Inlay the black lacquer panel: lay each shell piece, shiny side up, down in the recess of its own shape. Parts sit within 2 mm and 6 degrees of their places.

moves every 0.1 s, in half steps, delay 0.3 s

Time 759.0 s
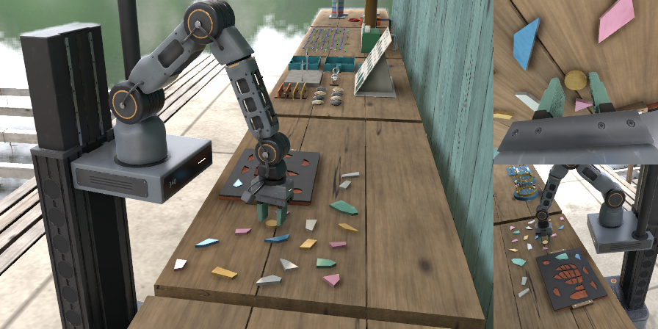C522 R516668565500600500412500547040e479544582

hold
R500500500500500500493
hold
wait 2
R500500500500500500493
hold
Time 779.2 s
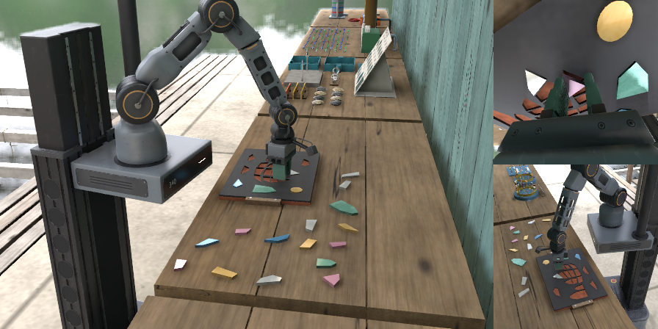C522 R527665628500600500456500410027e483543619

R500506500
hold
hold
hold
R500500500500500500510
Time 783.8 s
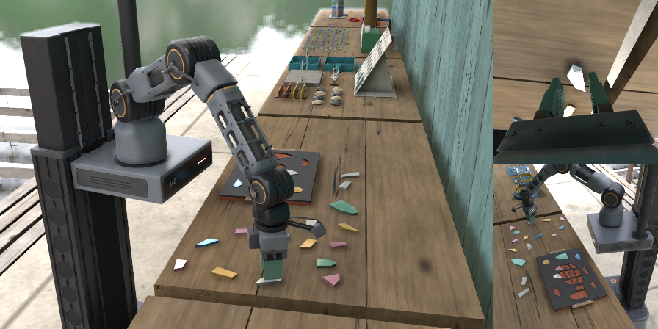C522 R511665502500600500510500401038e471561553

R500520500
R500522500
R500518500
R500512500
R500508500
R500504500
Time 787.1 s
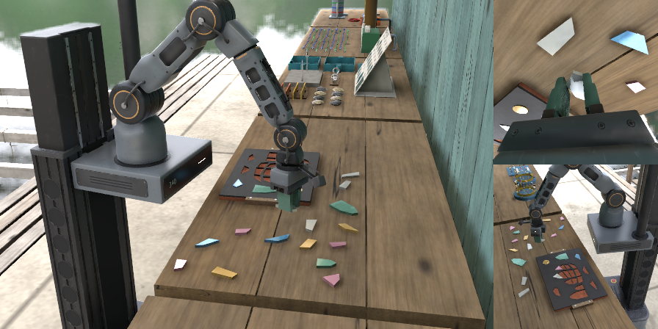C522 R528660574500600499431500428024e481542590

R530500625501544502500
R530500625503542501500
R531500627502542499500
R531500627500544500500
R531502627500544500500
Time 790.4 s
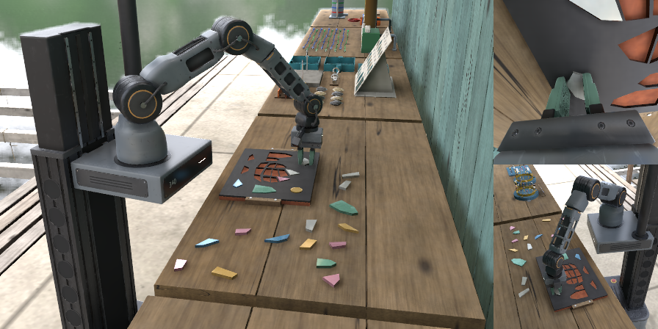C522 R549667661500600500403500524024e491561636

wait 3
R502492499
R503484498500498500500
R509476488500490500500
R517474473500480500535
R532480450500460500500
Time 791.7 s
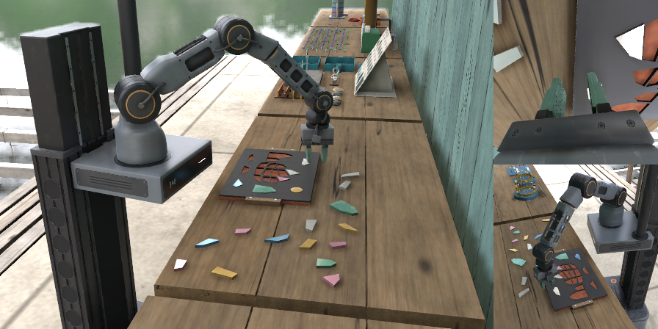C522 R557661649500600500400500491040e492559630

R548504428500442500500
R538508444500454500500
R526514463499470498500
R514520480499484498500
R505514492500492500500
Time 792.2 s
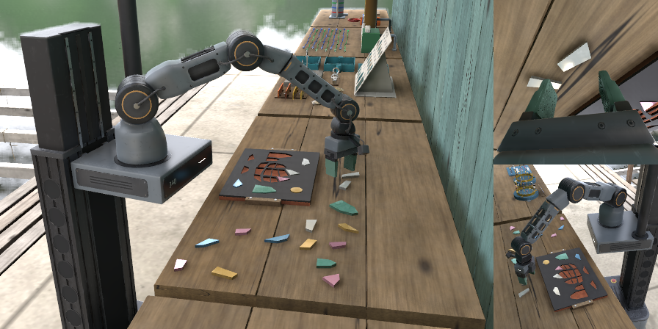C522 R572662626500600501424500435066e500569617

R501506497500498500500
hold
hold
hold
hold
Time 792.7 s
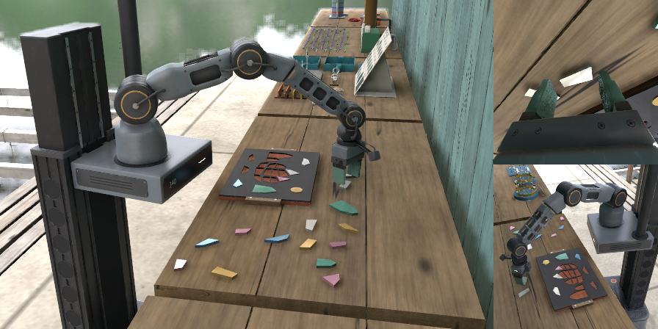C522 R574665623500600500430500429066e501573616

R500510500500500500494
R500520500
R500524500
R501518502
R500510500
R500508500
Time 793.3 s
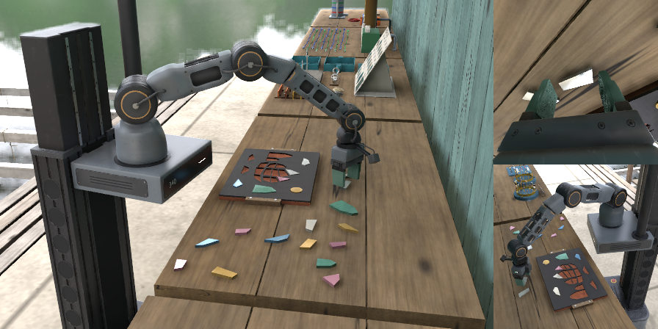C522 R574668623500600500430500429063e502575616

hold
hold
hold
R500498500500500500493
hold
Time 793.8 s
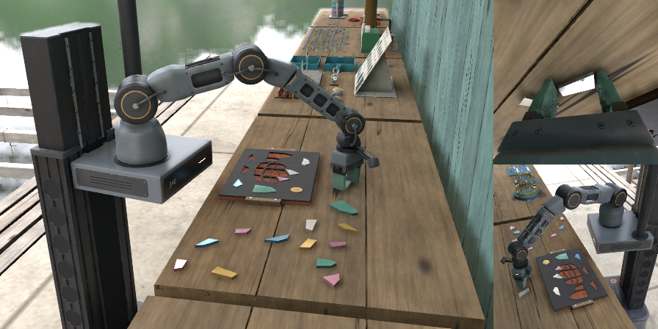C522 R574670623500600500430500429060e502576616

R500500500
hold
hold
R500500500500500500493
hold
R500500500500500500493
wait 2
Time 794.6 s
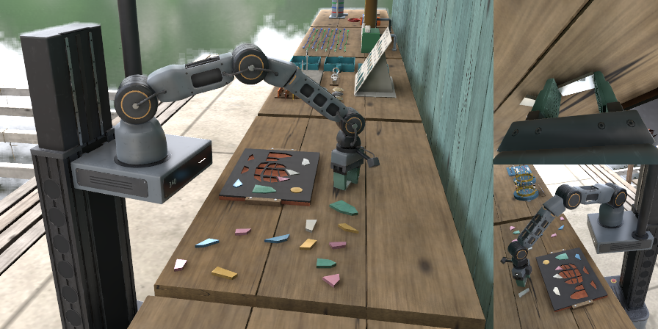C522 R574670623500600500430500429052e502576616

R500476500
R492454502500498500500
R460446515500492500500
R422458529500486500500
R391476541500480500500
R376490546500478500500
R371498549499476503500
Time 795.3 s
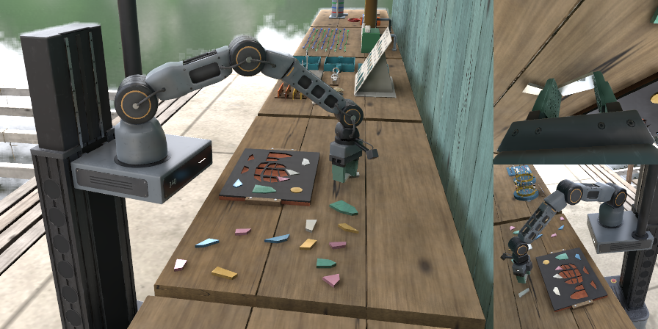C522 R571663624500600500431500427052e500568616

R372500548499478503500
R378500547501478502500
R387500541501480502500
R406504534501482502500
R426512529500486500500
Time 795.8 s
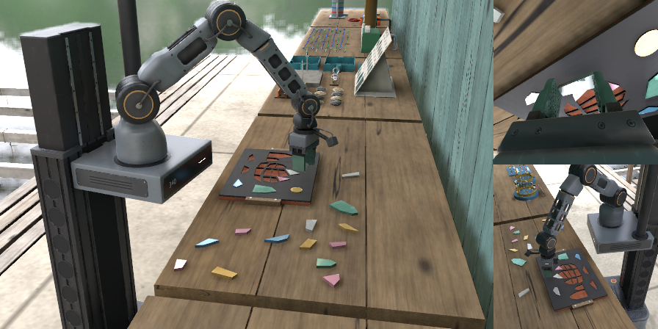C522 R537660638500600500448500415052e483544624

R453520519500490500500
R473524510
R489518502
R498506501
hold
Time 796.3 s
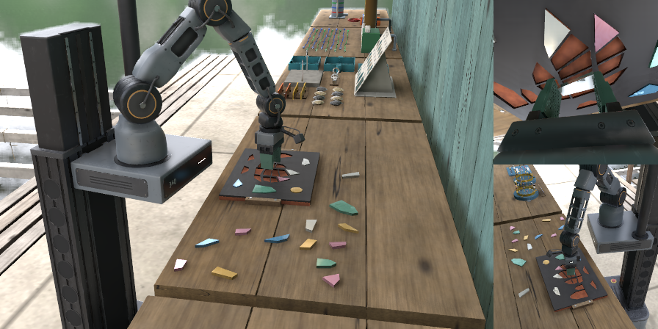C522 R518662645501600500459500409052e477540628

hold
R500504500
R500510500
R500512500
R500510500
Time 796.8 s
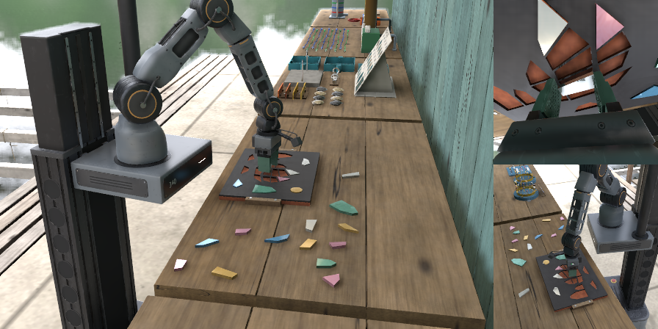C522 R517664646500600500460500409052e478541629

R500506500
R500506500
hold
hold
hold
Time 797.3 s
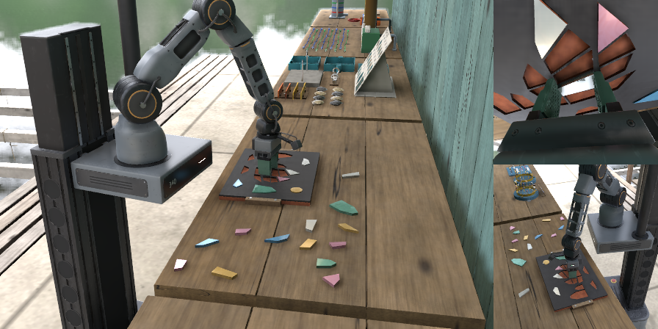C522 R517667646500600500460500409052e479543630

R500500500500500500510
R500500500500500500507
hold
hold
hold
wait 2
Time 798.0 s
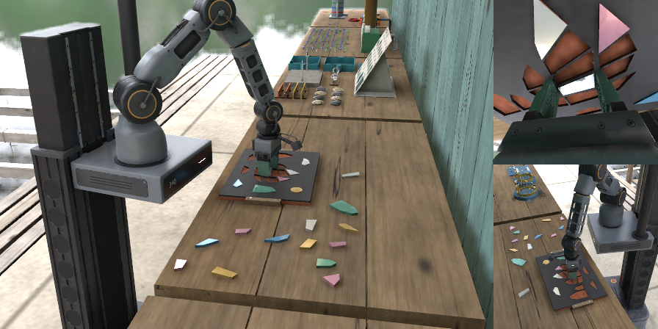C522 R517667646500600500460500409059e480543630

hold
R500492500
R501482497
R501474486500496500500
R500474469500492500493
R501480436500486500500
R502490407500480500500
R504496385500476500500
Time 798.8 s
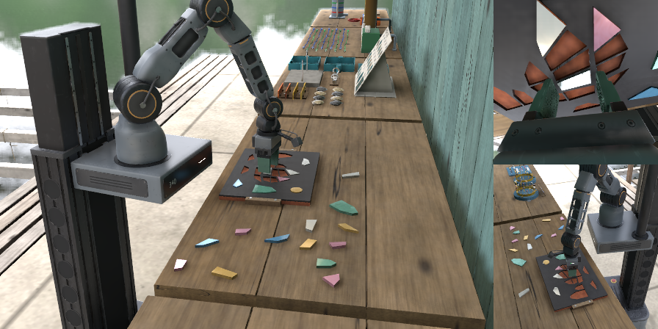C522 R517662643500600500462500407059e477540627

R503500376498472501500
R503500371498470501493
R503500371500472500500
R504500373500472500493
R504500373500472500500
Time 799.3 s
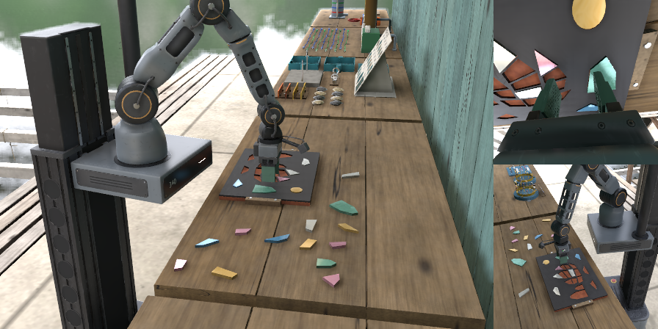C522 R518661614500600500484500401045e478537611

R503500371498470501495
R503500371497470499500
R503502371497472499500
R504502373500472500500
R506500379500474500500
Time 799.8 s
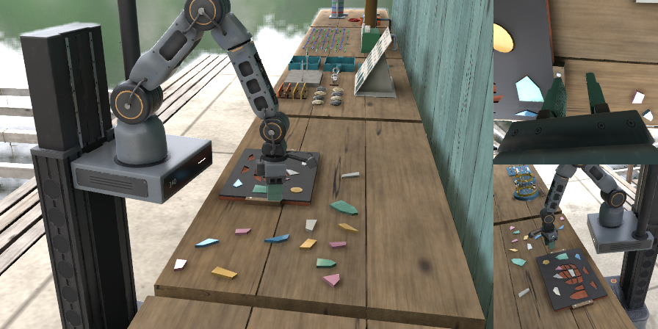C522 R518661581500600501509501400032e477538593

R505502389498476501500
R503504409497480499500
R503510428498482501500
R501516452500488500500
R500520474
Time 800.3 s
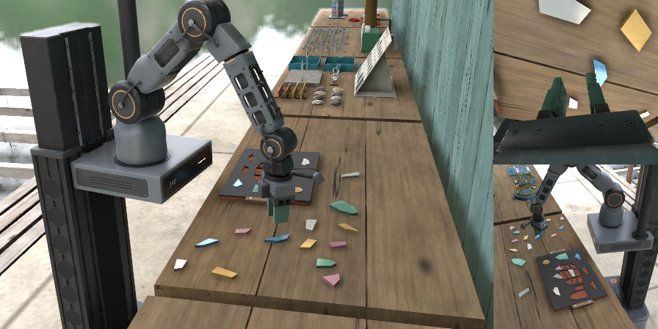C522 R519661551500600500531500405032e476543577

R501514490
hold
hold
hold
hold
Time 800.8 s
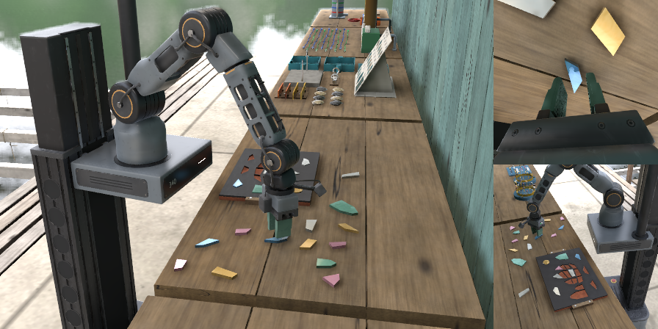C522 R519665544500600500536500407032e477547573

R500510500500500500493
R500520500
R500524500
R500518500
R498512501
R500508500
hold
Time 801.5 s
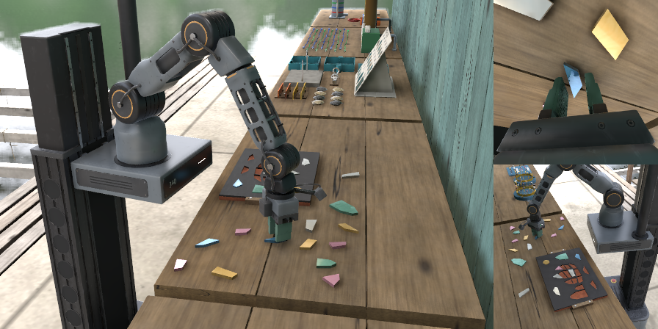C522 R519668544500600500536501407025e479550572

hold
R500500500500500500493
hold
hold
R500500500500500500493
hold
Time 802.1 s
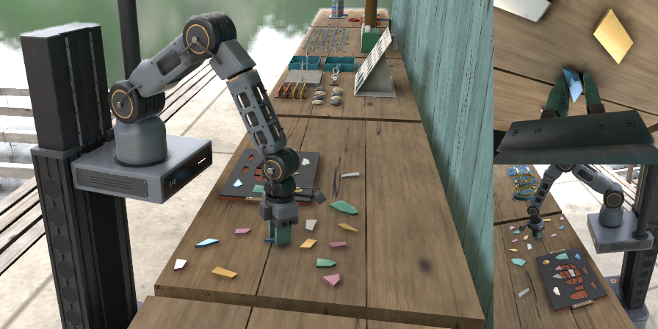C522 R519670544500600500536500407025e480550572

R498500501500500500493
hold
hold
hold
hold
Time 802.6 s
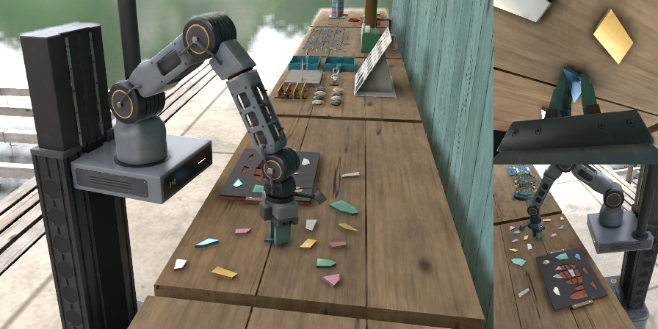C522 R519670545500600500536500407018e480550572

R500478500
R500458504500498500500
R495448534500490500500
R488456568500480500500
R481472599500472500500
R477488615500468500500
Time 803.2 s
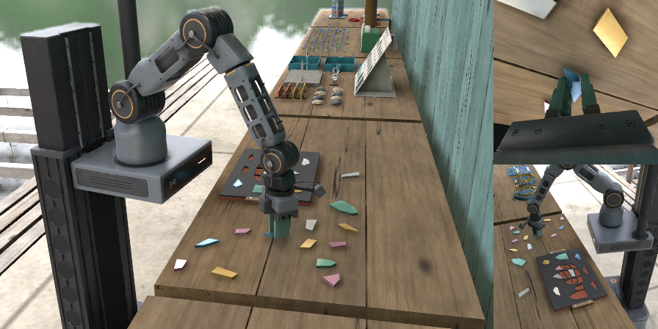C522 R519663547500600500539500408018e477545575

R475498623500466500500
R476500625500466500500
R476500625501466502500
R476500625501464502500
R476502625503464501500
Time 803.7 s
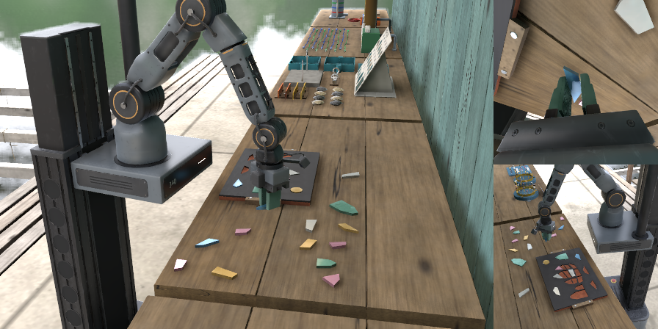C522 R513659576500600499563499422018e474536591

R476500625502466499500
R476500625502466499500
R476500625500464500500
R478502624501464502500
R478500624503466501500
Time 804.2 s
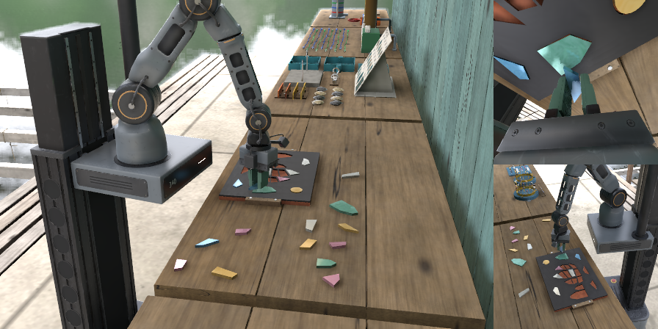C522 R508659606500600499582500443018e473533605

R479500614503468501500
R481502606502472499500
R483508588501476502500
R489514570501480502500
R494520544502488499500
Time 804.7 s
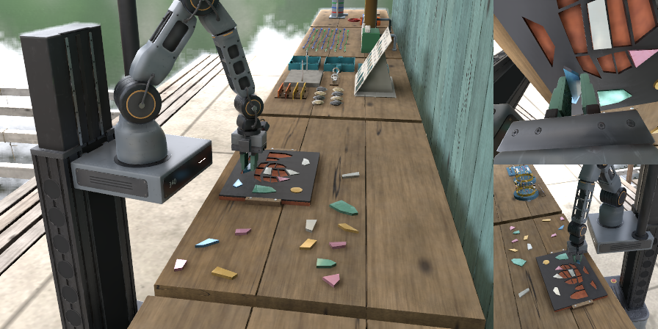C522 R501660639500600499596500472018e469533626

R497522523502494499500
R498516508
hold
hold
hold
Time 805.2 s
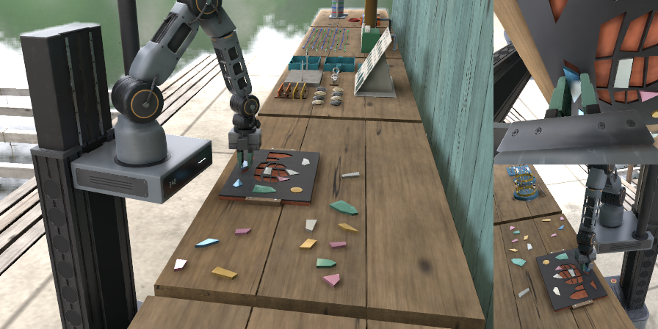C522 R500664650500600500598500482018e470536633

R500504500
R500510500
R500512500
R500510500
R500508500
R500506500
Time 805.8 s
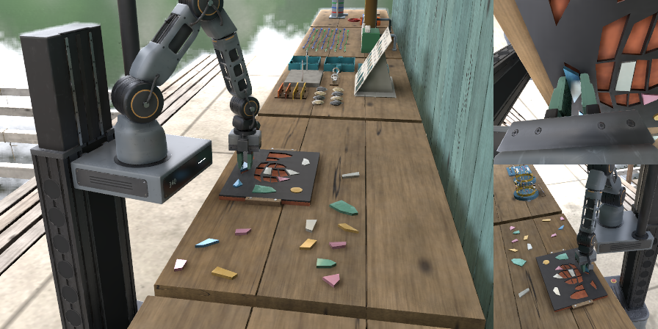C522 R499665650500600500598500482018e471538634

hold
hold
hold
R500500500500500500510
R500500500500500500508
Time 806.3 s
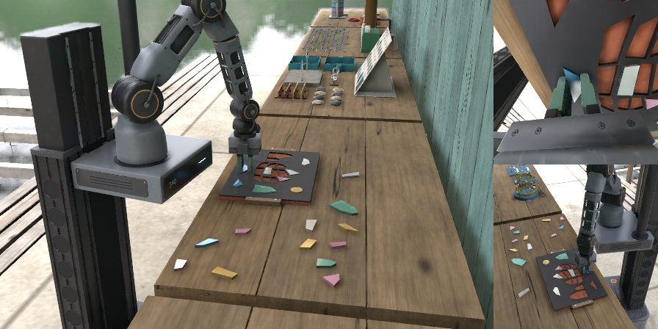C522 R499667650500600500598500482018e472539634

hold
hold
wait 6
R500492500
R501484497
R499474487
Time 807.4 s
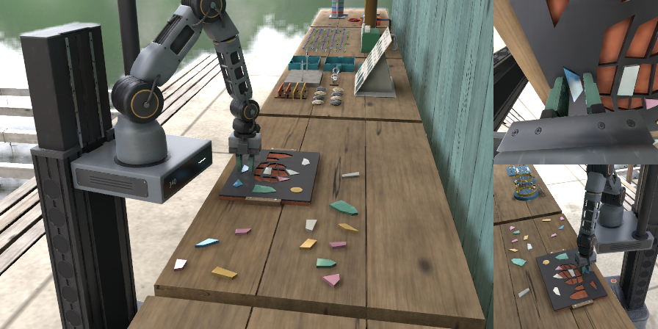C522 R499667650500600500598500482026e472539634

R497472469500502500540
R496478437500504500540
R498490405500506500540
R497496384500508500540
R496500376500508500540
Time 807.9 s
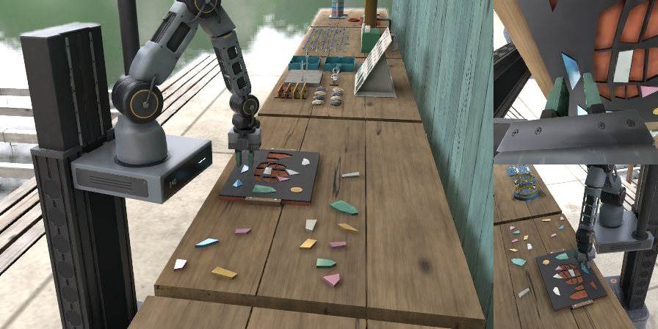C522 R499661644500600500598500481026e469534629

R494500372500508500533
R493500370498510501500
R493500370498510501500
R493500370497508499500
R493500370499508498500
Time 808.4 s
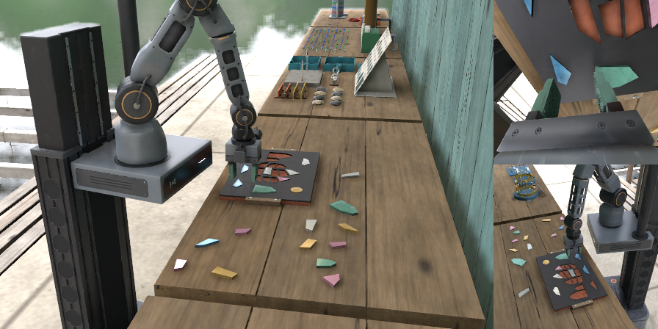C522 R498661612500600501596500474062e470531610

R490500370500508500500
R488502369498508501500
R488502369497508499500
R489500371497508499500
R486500370498508501500
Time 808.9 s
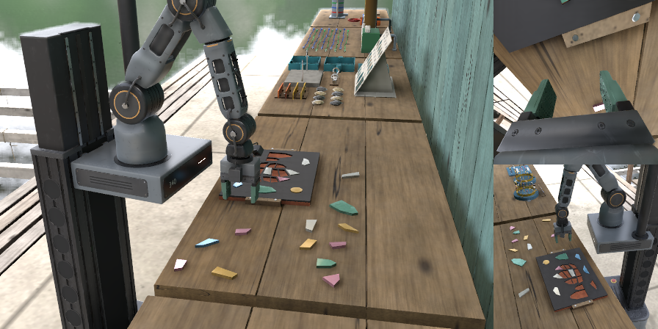C522 R495661578500600501594500466068e468532590

R486500370498510501500
R485502368498510501500
R486502370498508501500
R484502371500508500500
R487500379500508500500
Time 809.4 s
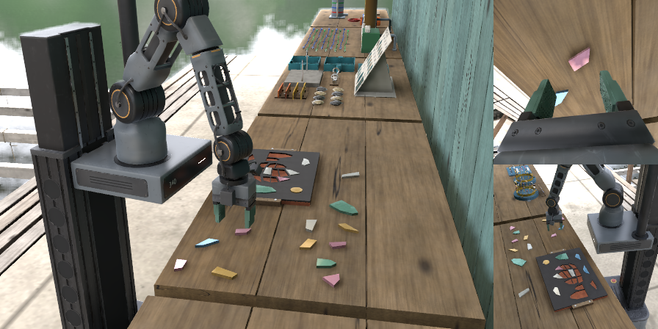C522 R491661545500600500591500459068e463536572

R488500388498508501500
R489504406498506501500
R492510425497504499500
R494516452497504499500
R499520475
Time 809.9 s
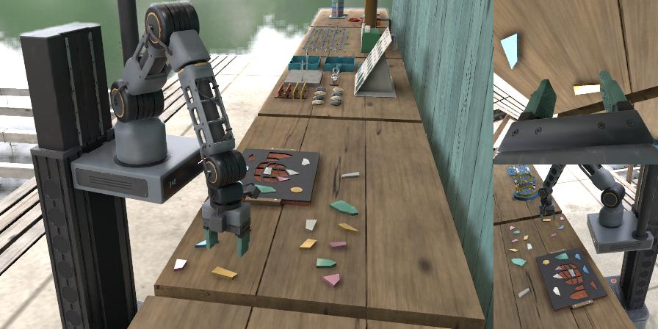C522 R487661515500600501588501453068e459544558

R499516491
R501506497500500500500
hold
hold
R500510500500500500493
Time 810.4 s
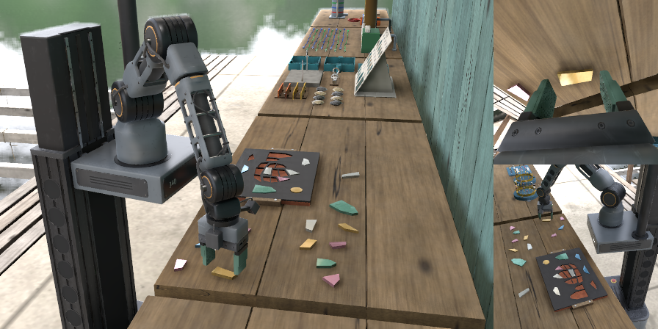C522 R486665508500600500587500451068e459549554

R501520502
R501524502
R502518499
R500512500
R500508500
hold
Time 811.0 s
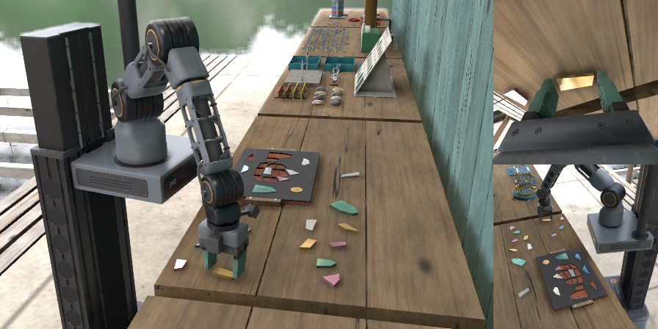C522 R486668509500600500587500451061e460551553

hold
R500500500500500500493
hold
hold
R500500500500500500493
hold
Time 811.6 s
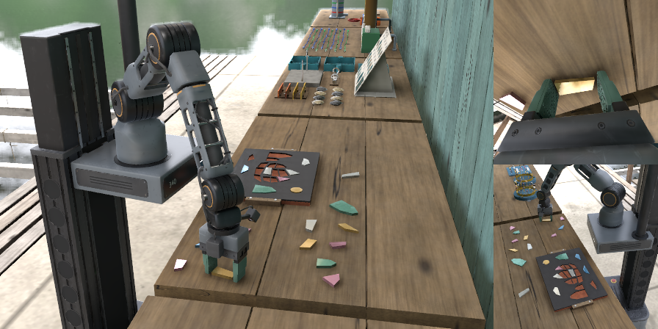C522 R486670508500600500587500451061e461552552

R500498500500500500493
hold
hold
hold
R499478503
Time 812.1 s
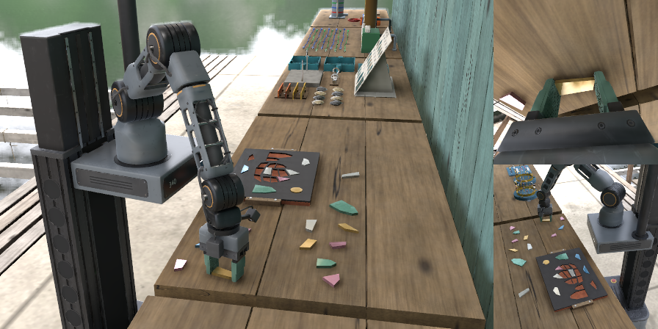C522 R486670508500600500587500451054e461552552

R504456510500504500500
R515448540500514500500
R527458575500524500500
R538474604500530500500
R543490619500536500500
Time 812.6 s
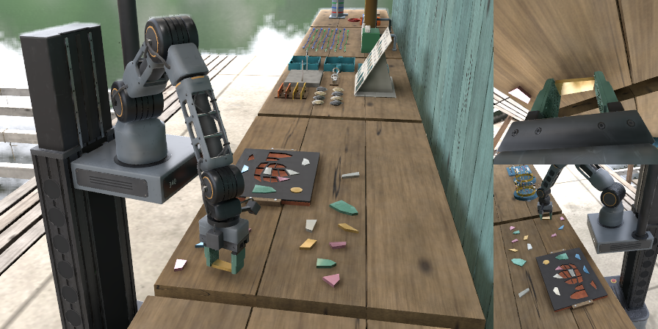C522 R487664510500600500586500449054e460549554

R544500625501536502500
R544500625501536502500
R541500625502534499500
R538500627502534499500
R535500629502532499500
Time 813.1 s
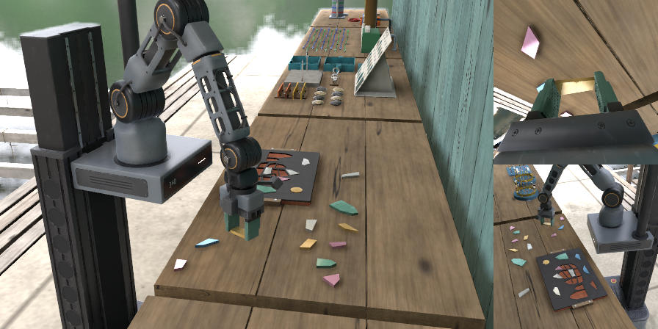C522 R499659542499600499565500424054e466538572

R532500628500532500500
R527500631500532500500
R522500632502530499500
R518500632502530499500
R515500632502530499500
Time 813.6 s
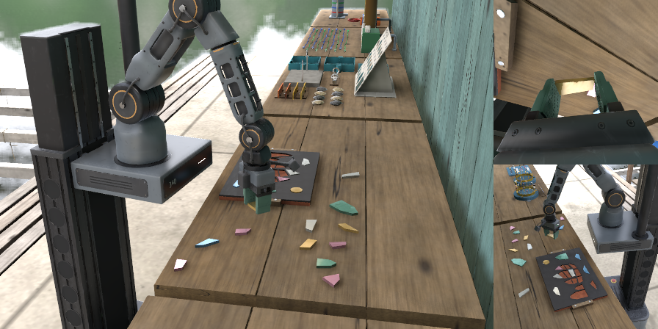C522 R507659572500600499543499410054e471535586

R511502632500530500500
R506502632500532500500
R502500633503532501500
R499500632503532501500
R497500624502532499500
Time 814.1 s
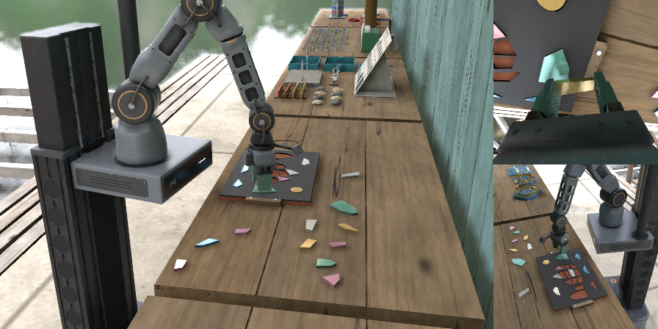C522 R511660609500600499514499401054e474534609

R496502615500530500500
R497506598502526499500
R498512577503522501500
R499520548503514501500
R501524525500508500500
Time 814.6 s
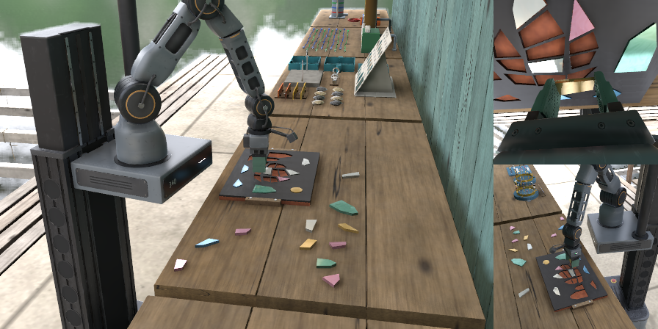C522 R510660640500600499486499401054e473536626

R501518509
hold
hold
hold
R501504502501500497500
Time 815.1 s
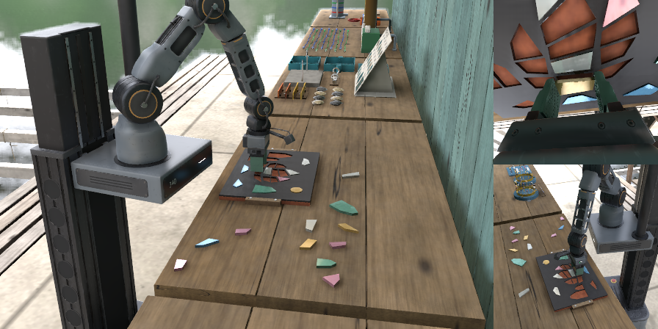C522 R510664647500600500479500402054e475539631

R501510502
R500512500501500497500
R500510500
R499506498
R500504500
hold
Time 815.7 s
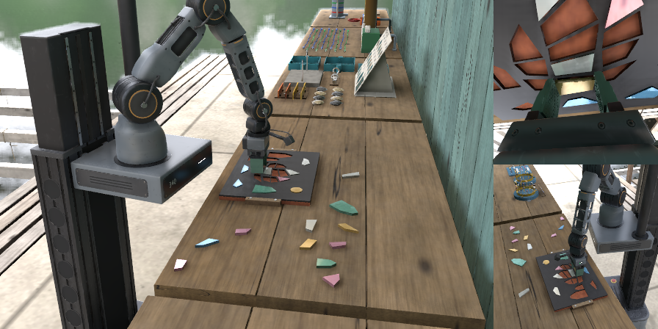C522 R510666647502600500479501402054e476540631

R500502500
hold
hold
R500498500500500500510
R500498500500500500507
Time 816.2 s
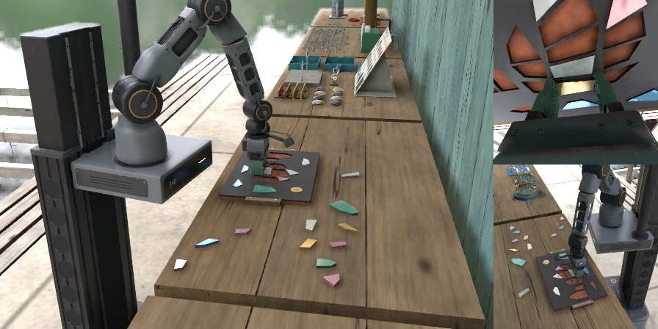C522 R510667647502600500479501402054e476541631

hold
hold
hold
hold
hold
hold
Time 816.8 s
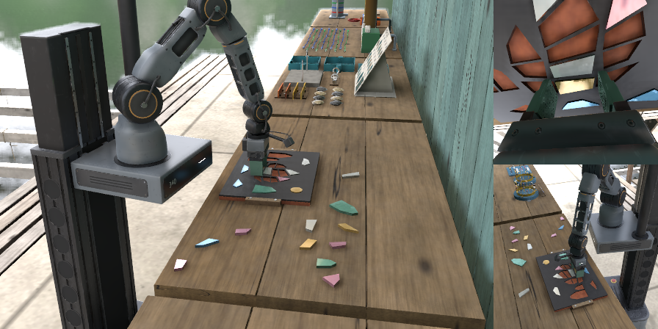C522 R510667647502600500479501402061e476540631

R500492500
R501484497
R501476486500498500500
R500474469500494500493
R500480439500486500500
R501490410500478500500
R501498387500476500500
